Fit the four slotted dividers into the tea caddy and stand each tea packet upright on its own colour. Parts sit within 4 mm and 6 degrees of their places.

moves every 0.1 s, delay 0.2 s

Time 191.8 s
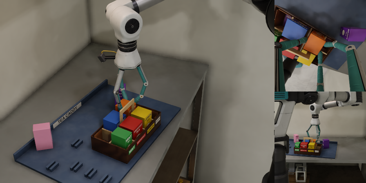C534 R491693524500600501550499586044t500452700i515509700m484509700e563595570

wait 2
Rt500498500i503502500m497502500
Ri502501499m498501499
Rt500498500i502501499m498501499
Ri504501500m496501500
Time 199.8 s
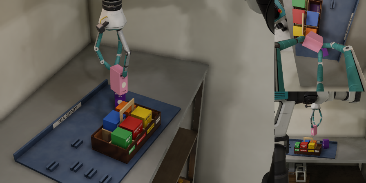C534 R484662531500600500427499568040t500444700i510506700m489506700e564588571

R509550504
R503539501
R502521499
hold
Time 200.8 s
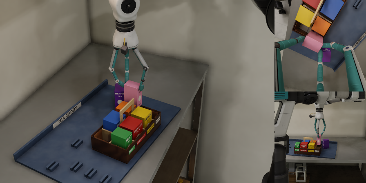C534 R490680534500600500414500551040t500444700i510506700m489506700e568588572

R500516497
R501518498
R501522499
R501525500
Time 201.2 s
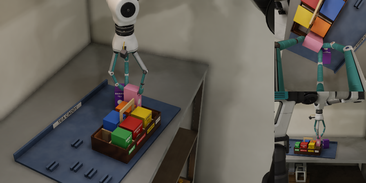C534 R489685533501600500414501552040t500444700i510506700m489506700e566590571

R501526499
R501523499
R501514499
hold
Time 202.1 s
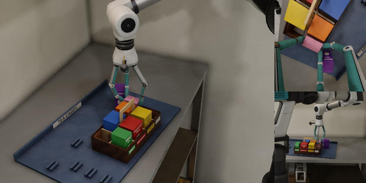C534 R489696534501600500415500552042t500442699i510506699m489506700e564593571

Rt500496500i504502500m497502500
Ri504502500m496502500
Rt500499501i504503501m496502500
Ri505503501m496503501
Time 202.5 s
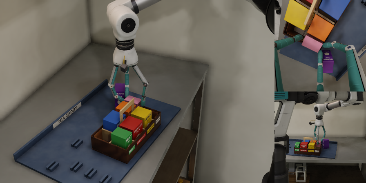C534 R489696534501600500415500552053t500435699i514508699m485508699e564593571

Rm496503501
Ri504502500m496502500
Rm498501500
Ri502501500
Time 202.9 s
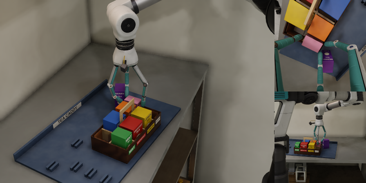C534 R489696534501600500415500552062t500435700i520511699m479512700e564593571

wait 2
R501490499
R500481501500503500500
R498473512500516500500
R495474525500531500500
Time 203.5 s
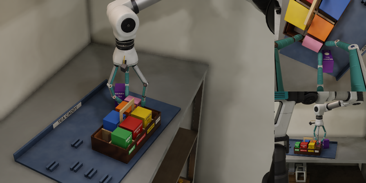C534 R489694534501600500415500552063t500435700i521512699m479512700e565592571

R492484538500545500500
R490496544500553500500
R489504546500555500500
R490507543500552500500
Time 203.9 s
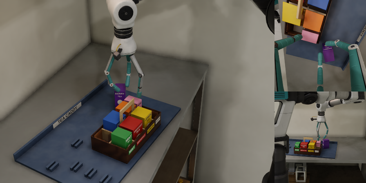C534 R487687542501600500439501579063t500435700i521512699m479512700e567589572

R492506534501542501500
R495504523501530501500
R498501512501517501500
hold
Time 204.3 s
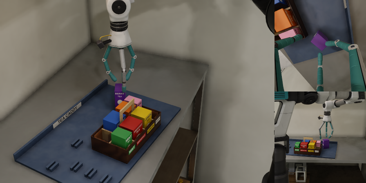C534 R484690557501600499492501600063t500435700i521512699m479512700e567589572

hold
hold
R501499499
hold
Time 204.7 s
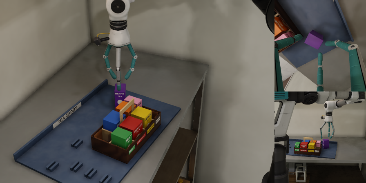C534 R483690559500600500503500600063t500435700i521512699m479512700e567589572

R501502499
R501508499
R501514499
R501516499
R502513499
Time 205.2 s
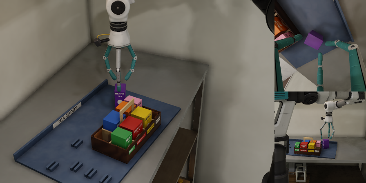C534 R483693559500600500503500600063t500435700i521512699m479512700e567590572

R502507499
hold
hold
hold
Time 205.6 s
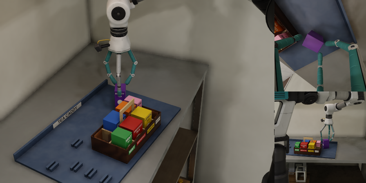C534 R483697559500600500503500600063t500435700i521512699m479512700e566591571

Rt500507500i497498500m503498500
hold
Rt500507500m504498500
Rt500507500i497498500m504498500
Rt500506500i497498500m504498500
R501499499t500505500i497498500
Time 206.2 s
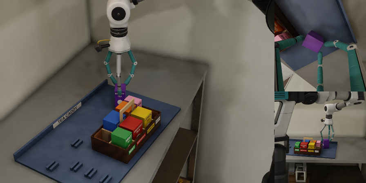C534 R483697559500600500503500600052t500443700i518510699m483510700e566592571

Rt500506500i497498500m504497499
Rt500507500m505496499
Ri497498500m504495498
Ri497497500
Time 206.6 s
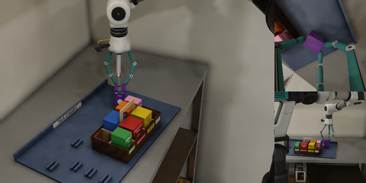C534 R483697559500600500503500600045t500447700i515509700m486509700e566592571

Ri497496499m502494498
Ri497495499
hold
hold
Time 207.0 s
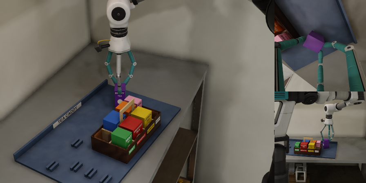C534 R483697559500600500503500600044t500447700i513508700m487508699e566592571

R501487499
R500474498
R499453493500497500500
R498439484500493500500
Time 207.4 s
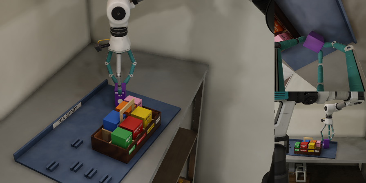C534 R483694559500600500503500600044t500447700i513508700m487508699e567590572

R494434469500485499500
R490439453500478499500
R486450438500471499500
R484460430500467500500e466514491
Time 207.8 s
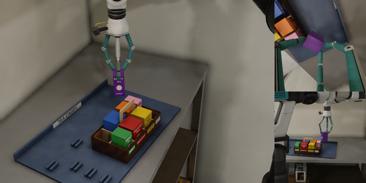C534 R481674551500600500488500599044t500447700i513508700m487508699e567588572

R484466425500464500500
R484469424500463500500
R484470423500463500500
R483475424500464500500
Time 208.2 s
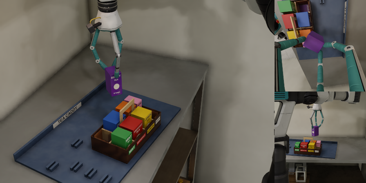C534 R475661527500600500450500586044t500447700i513508700m487508699e554593568

R484494429500466500500
R487518437500470500500
R492545457500479500500
R497560476499489500500
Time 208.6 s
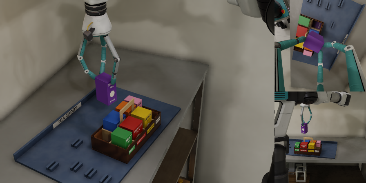C534 R469658502500600500419500559044t500447700i513508700m487508699e536600558

R500557492499496500500
R502543498
R501524499
hold
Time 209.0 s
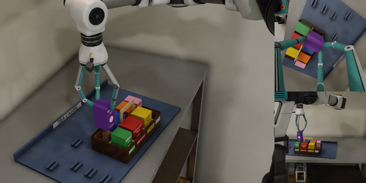C534 R468677496501600500414501551044t500447700i513508700m487508699e534607555

hold
hold
hold
R502505499500500501500
R503513499499501502500
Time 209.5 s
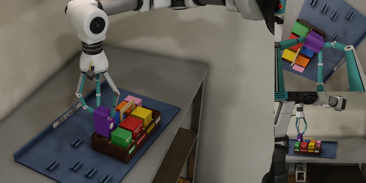C534 R468680496501600500414501551044t500447700i513508700m487508699e534608555

R503522499
R502527500
R501529500
R500528499
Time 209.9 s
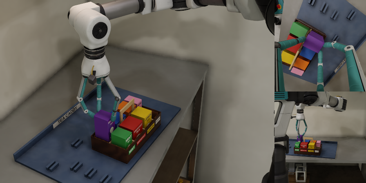C534 R468686496499600499414500552044t500447700i513508700m487508699e536609556

R500519499
hold
hold
hold
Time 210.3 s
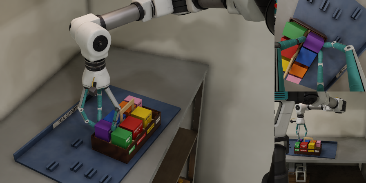C534 R468694496499600499414500552044t500447700i513508700m487508699e536612555

hold
Rt500499500i503502500m497502500
Rt500499499i502501499m498501499
Ri503501499m498501499
Ri504501500m496501500
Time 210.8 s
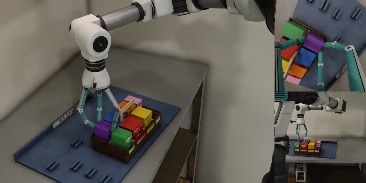C534 R468694496499600499414500552047t500446699i515510700m485510699e536612555

Ri506501501m495501501
Rt500500501i505501501m495501501
Rt500502501i501501500m498501500
Rm501500500
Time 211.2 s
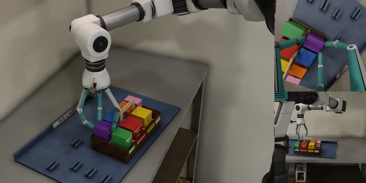C534 R468694496499600499414500552054t500446699i520511700m480511699e536612555

Rt500501501m501500500
Rt500500501
Rt500499500
Rt500498499
hold
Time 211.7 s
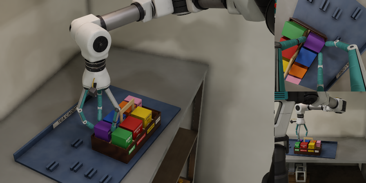C534 R468694496499600499414500552053t500447700i520512700m480512699e536612555

Rt500499499
R502494499t500499499
R502485499
R501469499501500500500
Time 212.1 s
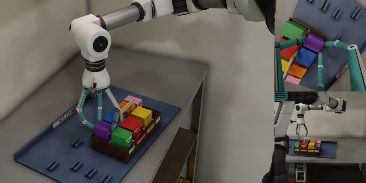C534 R468694496499600499414500552054t500446699i520512700m480512699e536612555

R501451499t500501501
R501438498501500499500
R501432499i501500500m499500500
R501439499
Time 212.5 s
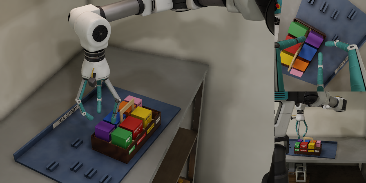C534 R468680497499600499414499552054t500446699i520512700m480512699e535608556

R501452499
R501469499500500499500
hold
R501494499
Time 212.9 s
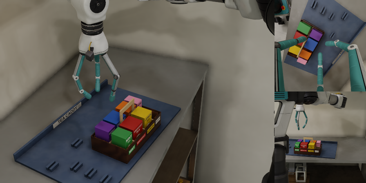C534 R468663497499600499414500552055t500446700i520512700m479512699e533603556

hold
hold
hold
hold
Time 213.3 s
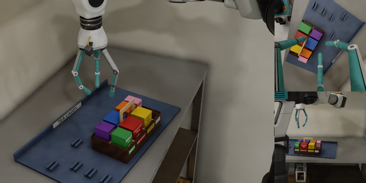C534 R468661497500600499414501552055t500446700i520512700m479512699e533602556

hold
hold
hold
hold
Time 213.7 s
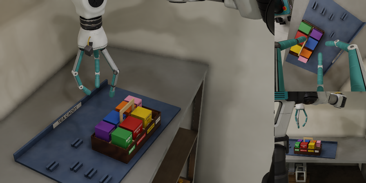C534 R468662497500600499414501552055t500446700i520512700m479512699e533602556

hold
hold
hold
hold
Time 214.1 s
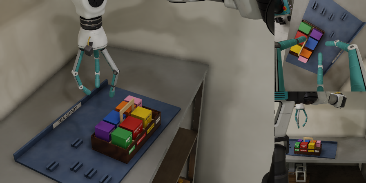C534 R468662497500600499414501552055t500446700i520512700m479512699e533602556

done
